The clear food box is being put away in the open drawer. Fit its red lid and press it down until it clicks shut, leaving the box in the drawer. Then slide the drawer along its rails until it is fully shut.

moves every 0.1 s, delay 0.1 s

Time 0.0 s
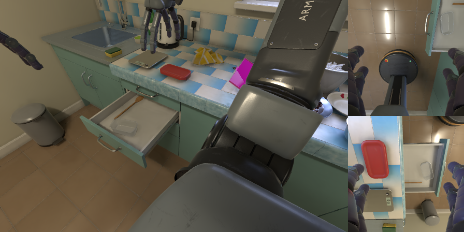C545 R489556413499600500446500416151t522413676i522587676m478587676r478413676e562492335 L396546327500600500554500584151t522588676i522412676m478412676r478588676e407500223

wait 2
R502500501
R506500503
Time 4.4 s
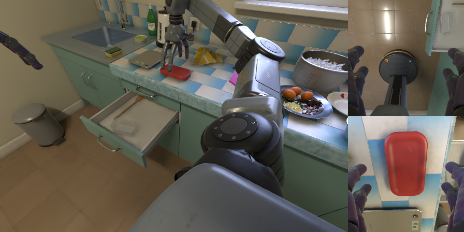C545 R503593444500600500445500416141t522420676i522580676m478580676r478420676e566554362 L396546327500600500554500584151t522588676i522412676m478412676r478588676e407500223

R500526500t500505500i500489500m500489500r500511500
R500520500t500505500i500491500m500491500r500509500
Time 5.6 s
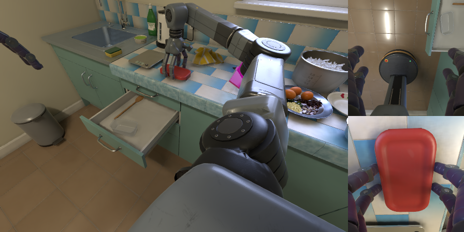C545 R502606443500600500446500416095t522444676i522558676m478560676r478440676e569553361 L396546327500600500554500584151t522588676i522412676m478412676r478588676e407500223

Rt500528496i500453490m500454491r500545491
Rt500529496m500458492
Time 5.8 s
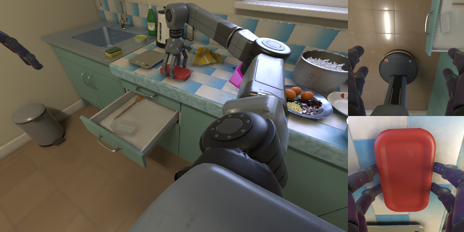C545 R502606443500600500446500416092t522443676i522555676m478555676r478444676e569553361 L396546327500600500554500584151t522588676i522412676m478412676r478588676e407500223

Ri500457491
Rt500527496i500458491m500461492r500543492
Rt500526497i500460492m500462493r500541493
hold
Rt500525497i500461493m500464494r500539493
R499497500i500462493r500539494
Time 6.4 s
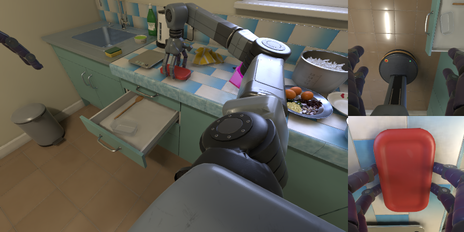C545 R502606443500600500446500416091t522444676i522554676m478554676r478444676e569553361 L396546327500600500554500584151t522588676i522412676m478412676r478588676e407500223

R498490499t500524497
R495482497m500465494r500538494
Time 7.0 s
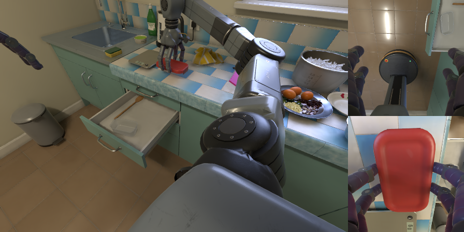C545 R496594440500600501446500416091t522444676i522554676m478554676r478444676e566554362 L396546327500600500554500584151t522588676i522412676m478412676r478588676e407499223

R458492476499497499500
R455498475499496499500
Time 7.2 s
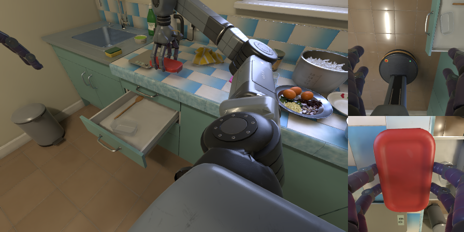C545 R488591435500600501447501415091t522444676i522554676m478554676r478444676e562556364 L396546327500600500554500584151t522588676i522412676m478412676r478588676e407499223

R453500474499496499500
R454500474499496499500
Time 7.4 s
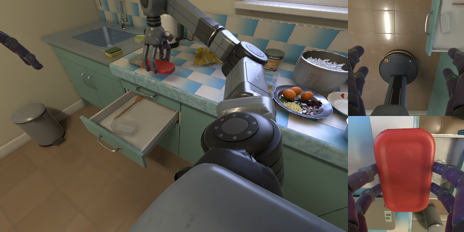C545 R478591430501600500450500413091t522444676i522554676m478554676r478444676e557558366 L396546327500600500554500584151t522588676i522412676m478412676r478588676e407499223

R454500474500496499500
R454499475500496499500
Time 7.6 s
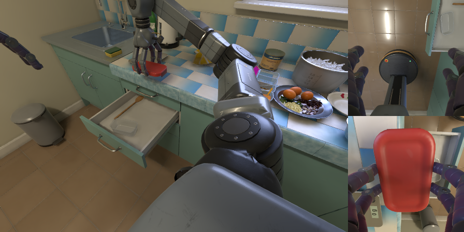C545 R468591424502600499453500412091t522444676i522554676m478554676r478444676e551560368 L396546327500600500554500584151t522588676i522412676m478412676r478588676e407499223

R454500474499496499500e468505505
R454500474499496500500e470499504
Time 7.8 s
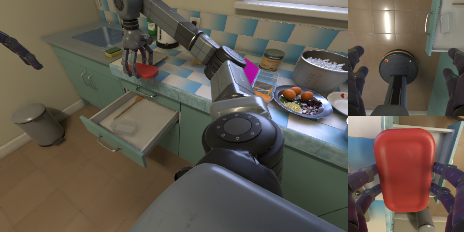C545 R455591417503600499456501410091t522444676i522554676m478554676r478444676e540563370 L396546327500600500554500584151t522588676i522412676m478412676r478588676e407499223

R454500474499496500500e470495503
R454501474499496500500e468495502
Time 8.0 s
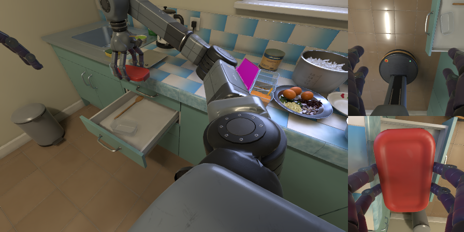C545 R447591413504600499458500409091t522444676i522554676m478554676r478444676e536562370 L396546327500600500554500584151t522588676i522412676m478412676r478588676e407500223

R455505475500496499500e468492501
R457511476500496499500e471496499
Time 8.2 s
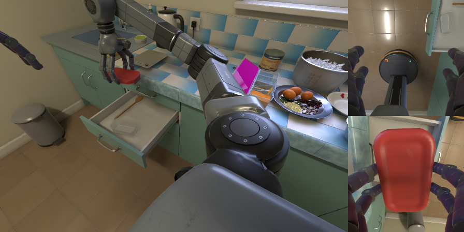C545 R434592406505600499462501408091t522444676i522554676m478554676r478444676e525560371 L396546327500600500554500584151t522588676i522412676m478412676r478588676e407499223

R461520478500497500500e473503498
R468531482500497500500
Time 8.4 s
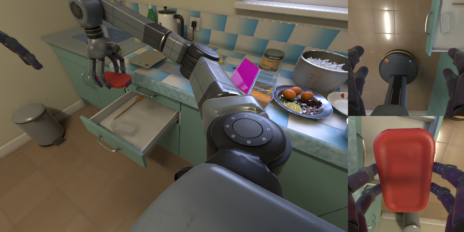C545 R428594402506600499464501407091t522444676i522554676m478554676r478444676e522560371 L396546327500600500554500584151t522588676i522412676m478412676r478588676e408500224

R478541488499496500500
R487548493499496500500
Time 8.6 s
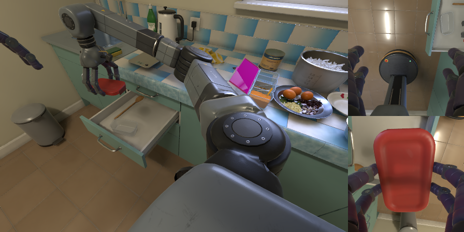C545 R421602398506600498466501406091t522444676i522554676m478554676r478444676e517562370 L396546327500600500554500584151t522588676i522412676m478412676r478588676e407499224

R494551496500496500500
R499552499500496500500
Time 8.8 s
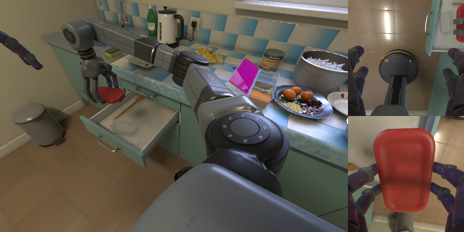C545 R419613397507600498469500405091t522444676i522554676m478554676r478444676e515565370 L396546327500600500554500584151t522588676i522412676m478412676r478588676e407499223

R501552500500497500500
R501551501500498500500
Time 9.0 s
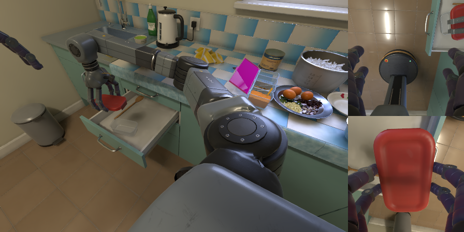C545 R418625397508600498472500404091t522444676i522554676m478554676r478444676e515569369 L396546327500600500554500584151t522588676i522412676m478412676r478588676e407500223

R502550503
R503547504
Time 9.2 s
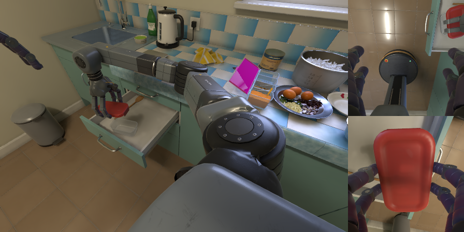C545 R419636397508600498473500404091t522444676i522554676m478554676r478444676e515572368 L396546327500600500554500584151t522588676i522412676m478412676r478588676e407499223

R504539504
R504530505
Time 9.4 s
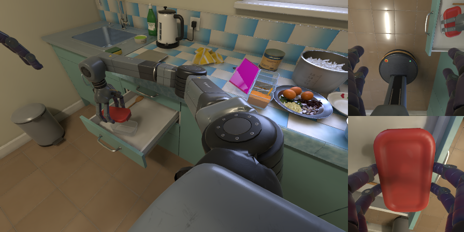C545 R419647398508600498473500404091t522444676i522554676m478554676r478444676e515576368 L396546327500600500554500584151t522588676i522412676m478412676r478588676e407499223

R503521505
R502513503
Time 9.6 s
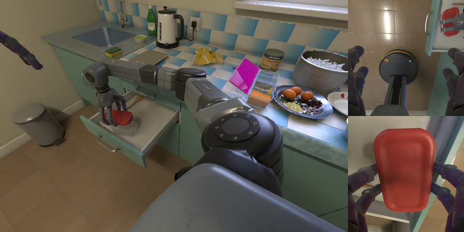C545 R420654399508600498473500404091t522444676i522554676m478554676r478444676e515578367 L396546327500600500554500584151t522588676i522412676m478412676r478588676e407499223

R502506501
hold
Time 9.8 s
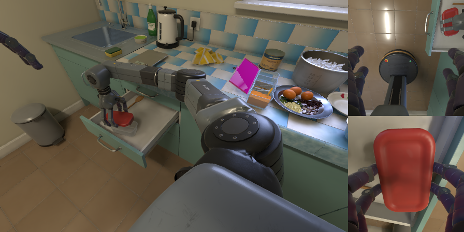C545 R420655400508600498473500404091t522444676i522554676m478554676r478444676e516579367 L396546327500600500554500584151t522588676i522412676m478412676r478588676e407499223

R500499500
hold
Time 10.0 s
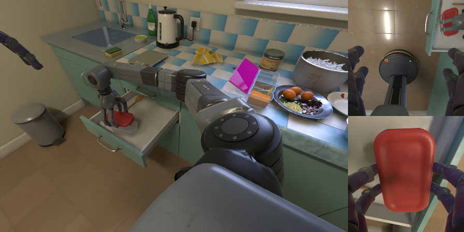C545 R421655400508600498473500404091t522444676i522554676m478554676r478444676e516579367 L396546327500600500554500584151t522588676i522412676m478412676r478588676e407500223

hold
R502509502
R503519504501500500500
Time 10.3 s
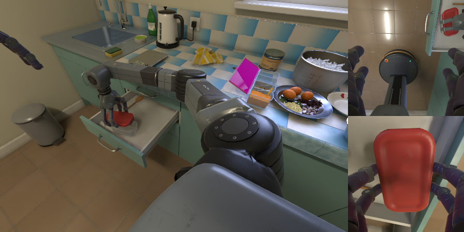C545 R421655400508600498473500404091t522444676i522554676m478554676r478444676e516579367 L396546327500600500554500584151t522588676i522412676m478412676r478588676e407500223

R504522503
R502519502
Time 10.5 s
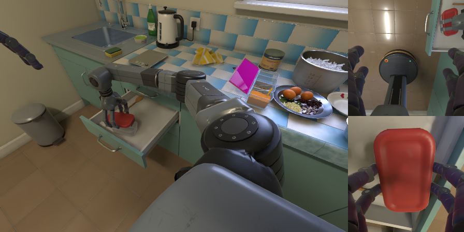C545 R421659401508600499473501404091t522444676i522554676m478554676r478444676e516580367 L396546327500600500554500584151t522588676i522412676m478412676r478588676e407500224

R502515501
R501510500
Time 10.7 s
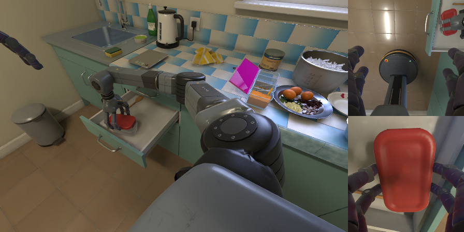C545 R422664401508600499473501404091t522444676i522554676m478554676r478444676e516581366 L396546327500600500554500584151t522588676i522412676m478412676r478588676e407499223

R504504499
R507501498
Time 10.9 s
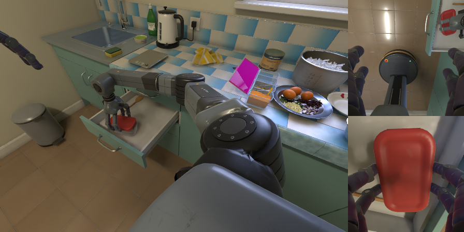C545 R422666401508600499473501404091t522444676i522554676m478554676r478444676e515582366 L396546327500600500554500584151t522588676i522412676m478412676r478588676e407500223

R507501498503500502500
R504503498505500504500
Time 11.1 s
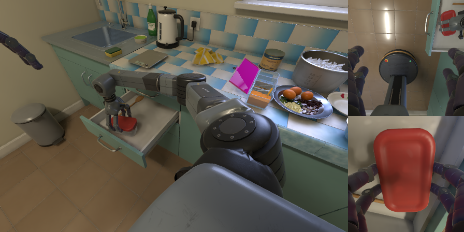C545 R424667401508600499473501404091t522444676i522554676m478554676r478444676e517582366 L396546327500600500554500584151t522588676i522412676m478412676r478588676e407500223

R501503498506500504500
R500503498506500502500
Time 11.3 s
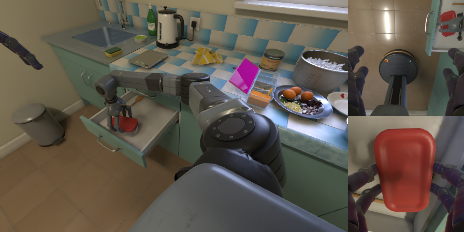C545 R424667401505600503473504404091t522444676i522554676m478554676r478444676e521582367 L396546327500600500554500584151t522588676i522412676m478412676r478588676e407500223

R499503498506500501500
R499503499505500500500
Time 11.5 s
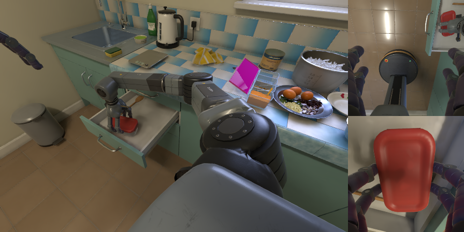C545 R424668400503600508473508404091t522444676i522554676m478554676r478444676e523582367 L396546327500600500554500584151t522588676i522412676m478412676r478588676e407500223

R501502503
R502501507
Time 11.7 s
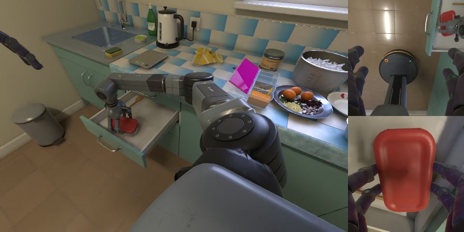C545 R424669400503599512473512405091t522444676i522554676m478554676r478444676e523582367 L396546327500600500554500584151t522588676i522412676m478412676r478588676e407500223

R502501507498500500500
R501502504495500501500
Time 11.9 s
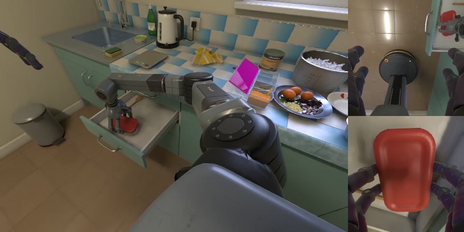C545 R425669402503599512473512405091t522444676i522554676m478554676r478444676e523582367 L396546327500600500554500584151t522588676i522412676m478412676r478588676e407500224

R501503503494500502500
R501504502495500502500
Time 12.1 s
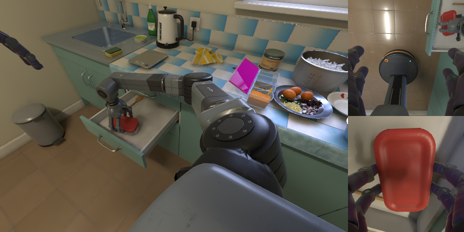C545 R425669403503600508473509404091t522444676i522554676m478554676r478444676e522582367 L396546327500600500554500584151t522588676i522412676m478412676r478588676e407500223

R500505501496500502500
R500506500497500502500
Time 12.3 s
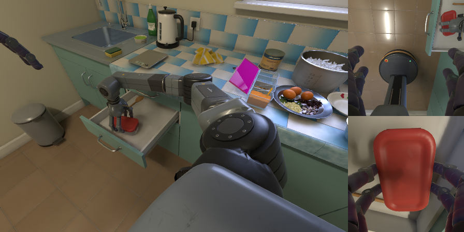C545 R425670403502600504472504404091t522444676i522554676m478554676r478444676e522583367 L396546327500600500554500584151t522588676i522412676m478412676r478588676e407500224

R500508500i500463494
R500511499499499501500
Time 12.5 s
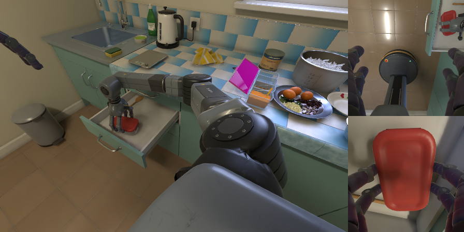C545 R425670403501600501472502404091t522444675i522554675m478554676r478444676e522583366 L396546327500600500554500584151t522588676i522412676m478412676r478588676e407500224

R501514499t500523498i500464494m500466494r500537494
R501511500i500465494m500467495r500537495
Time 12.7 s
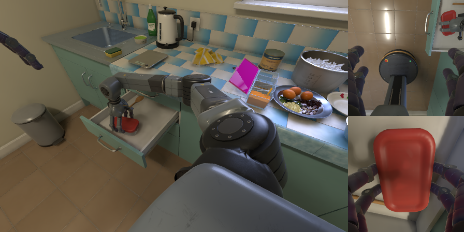C545 R425672403501600501473501404091t522444675i522554676m478554676r478444676e521584366 L396546327500600500554500584151t522588676i522412676m478412676r478588676e407500224

R501512499t500522499m500466495r500536495
Ri500465495
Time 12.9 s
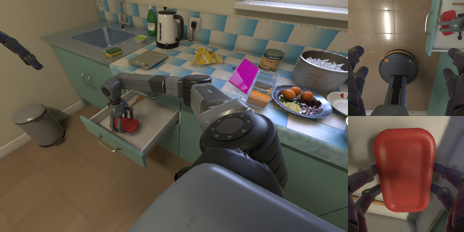C545 R424672404500600501473501404091t522444675i522554675m478554676r478444676e522584367 L396546328500600500554500584151t522588676i522412676m478412676r478588676e407500224

Ri500466495
Rt500522498i500465495
R501511499t500517499i500473497m500474497r500528497
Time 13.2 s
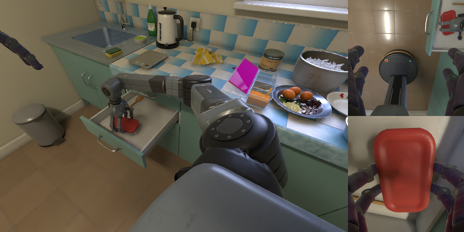C545 R424672404500600501473501404091t522443676i522554675m478554676r478444676e522584367 L396546327500600500554500584151t522588676i522412676m478412676r478588676e407500224

R501506500t500506500i500491500m500491500r500510500
R500501500500500500500t500499500i500501500m500501500r500499500
R500500500t500498500i500502500m500502500r500498500
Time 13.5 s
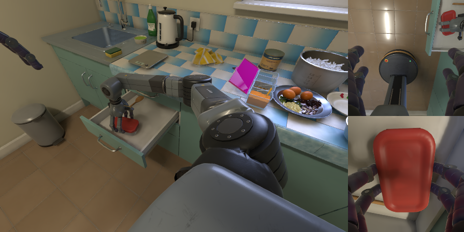C545 R425671403500600501473501404093t522443676i522555676m478555676r478443676e522583366 L396546327500600500554500584151t522588676i522412676m478412676r478588676e407500224

Rt500497500i500502500m500503500r500497500
Rt500496500i500503500m500503500r500497500
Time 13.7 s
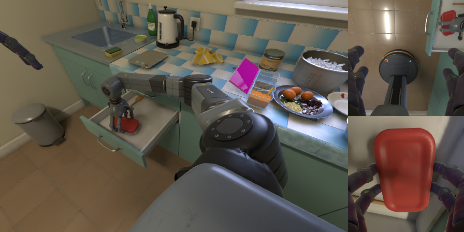C545 R425671403499600501473500404096t522441676i522556675m478556676r478442676e523583366 L396546327500600500554500584151t522588676i522412676m478412676r478588676e407500223

Ri500503500m500503500r500497500
Rt500499500i500504500m500503500r500499500
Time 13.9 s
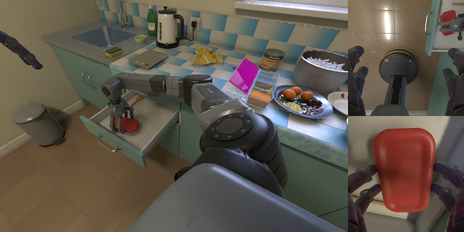C545 R425672403500600501473501404100t522439676i522558676m478558676r478440676e523583366 L396546327500600500554500584151t522588676i522412676m478412676r478588676e407500224

hold
Rt500501500
R500498500
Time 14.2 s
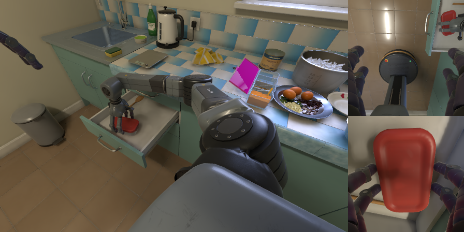C545 R425672403500600501473501404103t522438676i522561676m478560676r478439676e522583366 L396546327500600500554500584151t522588676i522412676m478412676r478588676e407500223

R500490499
R499479498t500505500i500495500m500495500r500505500
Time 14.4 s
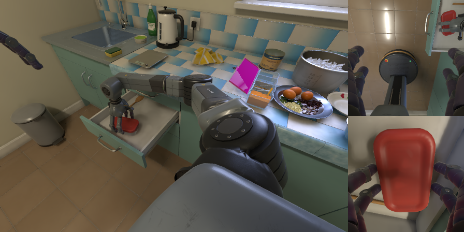C545 R425671403500600501473501404103t522439676i522561676m478561676r478439676e523583366 L396546327500600500554500584151t522588676i522412676m478412676r478588676e407499223

R497469496501501500500t500513500i500487500m500488500r500513500
R494464492501502500500i500487500m500488500r500513500
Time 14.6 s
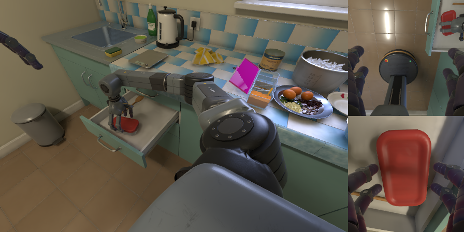C545 R424665403499600501473501404097t522442676i522558676m478558676r478442676e524582367 L396546327500600500554500584151t522588676i522412676m478412676r478588676e407500223

R489468482503506500500i500487500m500488500r500512500
R484477473505510501500t500503500i500488500m500488500r500512500
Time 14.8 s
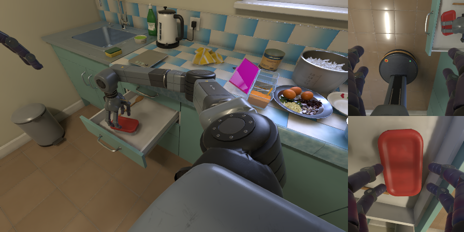C545 R423657400499600503470502405079t522451676i522549676m478550676r478451676e524580367 L396546327500600500554500584151t522588676i522412676m478412676r478588676e407500223

R479488465506513501500t500510500i500488500m500488500r500512500
R475496459507515500500t500511500i500488500m500488500r500512500
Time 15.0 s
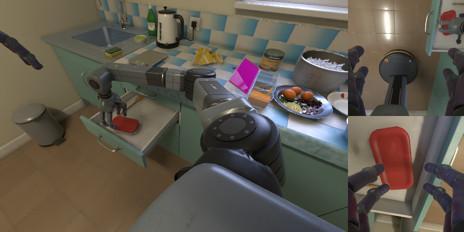C545 R419653394498600507462506408070t522453676i522542676m478542676r478458676e524578368 L396546327500600500554500584151t522588676i522412676m478412676r478588676e407500224

R473499456508516500500t500512500i500488500m500488500r500512500
R472500456509517500500t500511500i500489500m500488500r500512500
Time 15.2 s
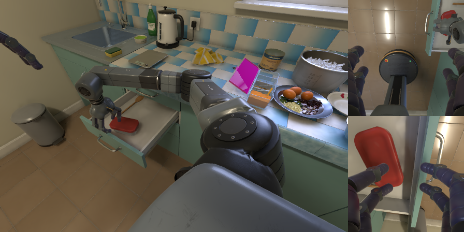C545 R413653384500599513451511414054t522461676i522535676m478535676r478465676e521579367 L396546327500600500554500584151t522588676i522412676m478412676r478588676e407500223

R473500457509517500500t500511500i500489500m500488500r500512500
R473501457509517499500t500511500i500489500m500488500r500512500e460505489
